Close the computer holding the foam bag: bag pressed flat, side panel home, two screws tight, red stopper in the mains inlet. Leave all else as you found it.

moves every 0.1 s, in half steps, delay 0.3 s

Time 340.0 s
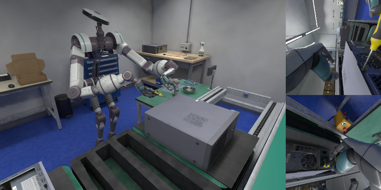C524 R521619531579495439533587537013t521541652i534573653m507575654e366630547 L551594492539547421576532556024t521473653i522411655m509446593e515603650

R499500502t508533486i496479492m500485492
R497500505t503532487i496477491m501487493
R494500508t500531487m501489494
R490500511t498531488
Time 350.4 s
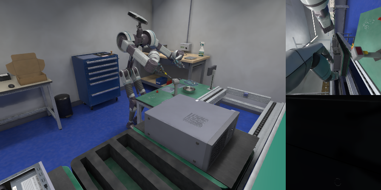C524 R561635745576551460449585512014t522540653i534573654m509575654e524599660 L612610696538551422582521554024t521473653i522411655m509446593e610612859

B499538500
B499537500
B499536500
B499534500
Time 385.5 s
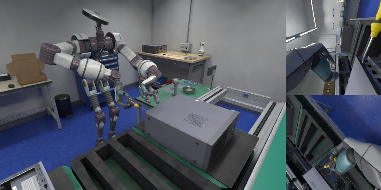C524 R478619491576507435473594478014t522540653i534573654m509575654e349543517 L516594449539547421576532556024t521473653i522411655m509446593e488580614

R502498500
hold
hold
R501500498
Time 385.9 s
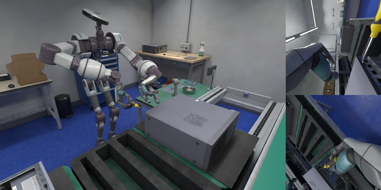C524 R478619490576507435473594478014t522540653i534573654m509575654e349543517 L516594449539547421576532556024t521473653i522411655m509446593e488580614

hold
R500500500
hold
hold
hold
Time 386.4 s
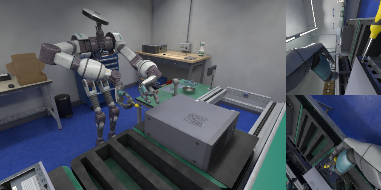C524 R479619490576507435473594478014t522540653i534573654m509575654e349543517 L516594449539547421576532556024t521473653i522411655m509446593e488580614

hold
hold
hold
hold
Rt503519494i496487494
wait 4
R502500500
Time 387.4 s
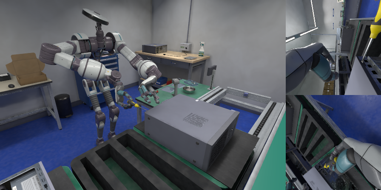C524 R479619490576507435473594478014t522540653i533574654m509575654e349543517 L516594449539547421576532556024t521473653i522411655m509446593e488580614

R502502500
hold
hold
hold
hold
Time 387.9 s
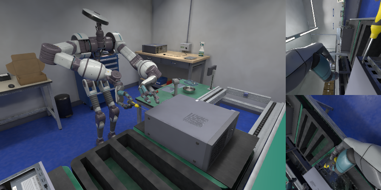C524 R479619490576507435473594478014t522540653i533574654m508575654e349543517 L516594449539547421576532556024t521473653i522411655m509446593e488580614

hold
Rt501519494i498487496
hold
hold
R502498500
R504498501
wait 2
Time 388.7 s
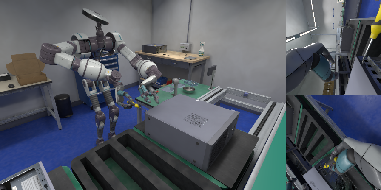C524 R479619490576507435473594478014t522540653i534573654m509575654e349543517 L516594449539547421576532556024t521473653i522411655m509446593e488580614

R502500500
hold
hold
hold
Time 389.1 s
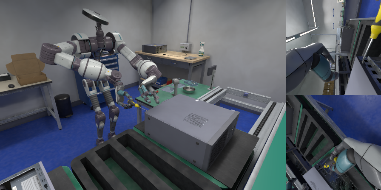C524 R479619490576507435473594478014t522540653i534573654m509575654e350543517 L516594449539547421576532556024t521473653i522411655m509446593e488580614

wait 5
R500498502
hold
hold
hold
hold
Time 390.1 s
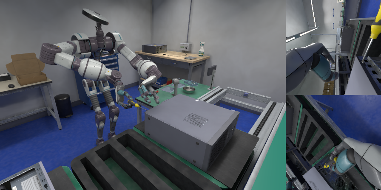C524 R479619491576507435473594478014t522540653i534573654m509575654e350543517 L516594449539547421576532556024t521473653i522411655m509446593e488580614

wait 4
R505506503498504499500
R508512506495506495500
R513518511492510492500
R514518513492512492500
R516518512491514490500
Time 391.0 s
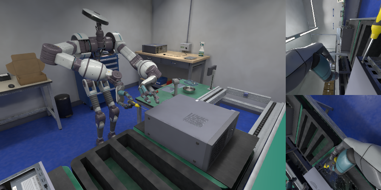C524 R480620491574504433474594477014t522540653i534573654m509575654e352544517 L516594449539547421576532556024t521473653i522411655m509446593e488580614

R515518511491512490500
R513516509492510492500
R512512507492510494500
R507508504
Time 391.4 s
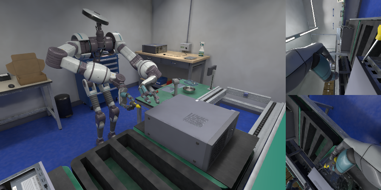C524 R483623493568495427478594474014t522540653i534573654m509575654e360551518 L516594449539547421576532557024t521473653i522411655m509446593e488580614

Rt500519494i497487495
hold
hold
hold
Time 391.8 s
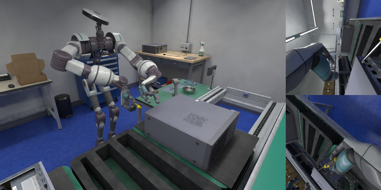C524 R484625494564491424479594471014t522540653i534573654m509575654e364554518 L516594449539547421576532556024t521473653i522411655m509446593e488580614

hold
R500500500
hold
hold
hold
hold
R502500500
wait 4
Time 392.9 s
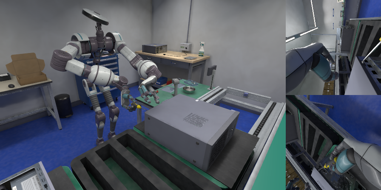C524 R484625494565491424479594472014t521540653i534573654m509575654e364554518 L516594449539547421576532556024t521473653i522411655m509446593e488580614

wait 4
R501500498
hold
hold
R504498499505500495500
R509492502525500475500
R509484504544500454500e439506495
R507476504555500442500
R507474502559498439500
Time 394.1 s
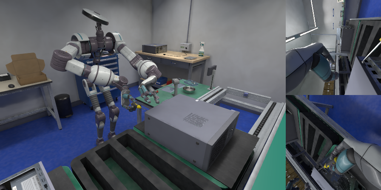C524 R485625494564492424482595475014t521540653i534573654m509575654e362555518 L516594449539547421576532556024t521473653i522411655m509446593e488580614

R504474499559496439500
R501474496559496439500
R498474492559498439500
R496476491553498443500
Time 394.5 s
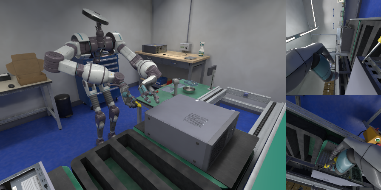C524 R486621496561497421523596513014t521540653i534573654m509575654e345559518 L516594449539547421576532556024t521473653i522411655m509446593e488580614

R496486491534496462500
hold
R503498497501498496500
hold
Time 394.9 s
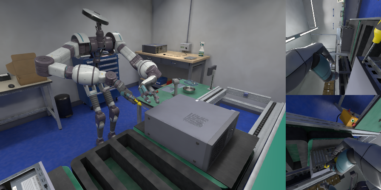C524 R485616495561504420557567547014t521540653i534573654m509575654e330566520 L516594449539547421576532556024t521473653i522411655m509446593e488580614

hold
hold
hold
R496496493514500484500e483510504
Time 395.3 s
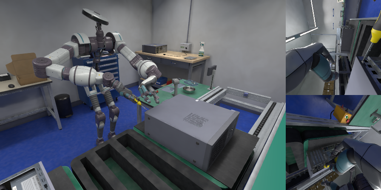C524 R486615495562503421559564549014t521540653i534573654m509575654e329567520 L516594449539547421576532556024t521473653i522411655m509446593e488580614

R496492491529500470500e468526510
R493490489536500462500e459546519
R493488489538500461500e461566525
R493492487534500464500e462578530
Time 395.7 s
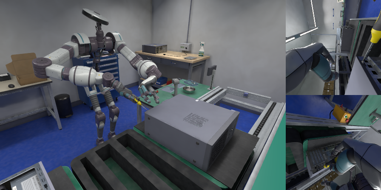C524 R485615495562504422563556553014t521540653i534573654m509575654e326569521 L516594449539547421576532556024t521473653i522411655m509446593e488580614

R493498487530498465500e469586533
R493494487528500466500e473592538
R493498487529500468500e480600544
R493496487529500468500
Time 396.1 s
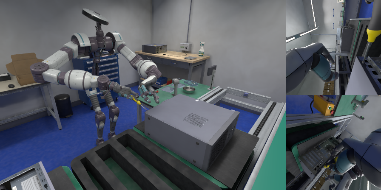C524 R484613493563509423574523563014t521540653i534573654m509575654e319582527 L516594449539547421576532557024t521473653i522411655m509446593e488580614

R490496486530500465500
R490500486534500462500
R490502486536502462500
R490504484535502460500
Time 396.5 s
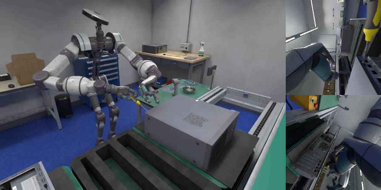C524 R482611492566511426575491565014t521540653i534573654m509575654e315601536 L516594449539547421576532556024t521473653i522411655m509446593e488580614

R488506485543502452500e531620589
R482510480560502437500e548632607
R481516476571504424500e569636623
R483528482572506419500e580624626
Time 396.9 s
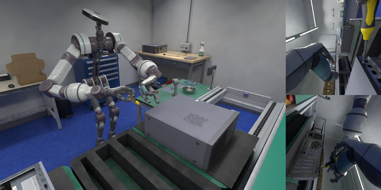C524 R480611490569512429568455558014t521540653i534573654m509575654e318623550 L516594449539547421576532556024t521473653i522411655m509446593e488580614

R488530487572508417500e592606625
R494532493573510415500e597584613
R500534500576512416500e593564598
R505532505576514418500e588546578
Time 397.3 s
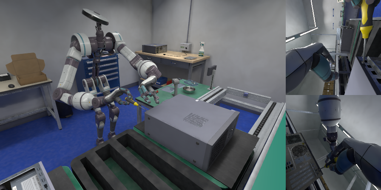C524 R476614486575509434530407521014t521540653i534573654m509575654e332647573 L516594449539547421576532556024t521473653i522411655m509446593e488580614

R510528508577514420500e591536574
R513518511578512424500e592528569
R514512513576510427500e585518557
R516508512579510428500e599516570
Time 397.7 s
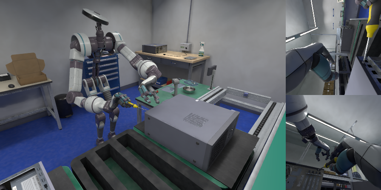C524 R476619486574501432472410468014t521540653i534573654m509575654e349657589 L516594449539547421576532556024t521473653i522411655m509446593e488580614

R514504513582510427500e602510569
R514498513584508427500t503519494e583498534
R510492508582506427500e550484479
R507490504583502429500e523474436
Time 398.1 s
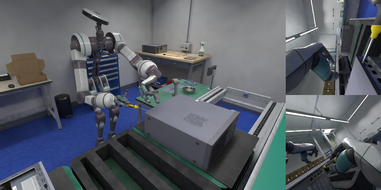C524 R478622488571502429434466433014t521540653i534573654m509575654e367660603 L516594449539547421576532556024t521473653i522411655m509446593e488580614

R504490501583500431500e530476449
R502492500578498434500e549486491
R504494499569498441500
R504496499554498453500e567494534
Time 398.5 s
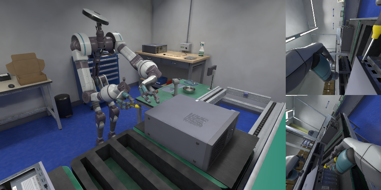C524 R480620490571505430435543437014t521540653i534573654m509575654e374656596 L516594449539547421576532556024t521473653i522411655m509446593e488580614

R502496500530500474500
hold
hold
hold
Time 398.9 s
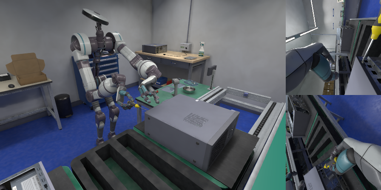C524 R480619490575507434462586466014t521540653i534573654m509575654e385655601 L516594449539547421576532556024t521473653i522411655m509446593e488580614

hold
hold
hold
hold
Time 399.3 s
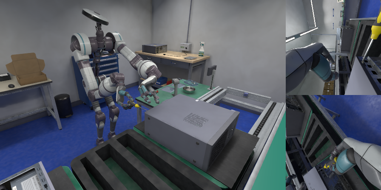C524 R480619490574507434463587468014t521540653i534573654m509575654e386655601 L516594449539547421576532556024t521473653i522411655m509446593e488580614

R502498500
R500496502
hold
R499500502
R495500505
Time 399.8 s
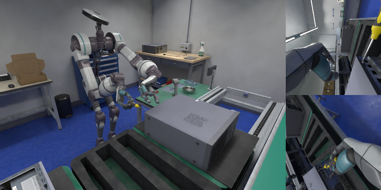C524 R480618490574507434463587468014t521540653i534573654m509575654e386655601 L516594449539547421576532556024t521473653i522411655m509446593e488580614

R494500508495500505500
R494500508467500533500
R494498508438500564500
R497500505425500577500
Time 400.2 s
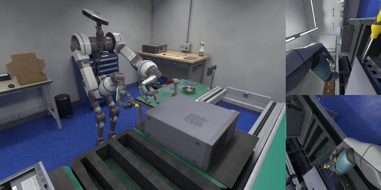C524 R479618491574507433462587468014t521540653i534573654m509575654e385656602 L516594449539547421576532556024t521473653i522411655m509446593e488580614

R501500504422500580500e417496443
R503502503420498581500
R503502503420498581500
R502502501420498581500e419474428
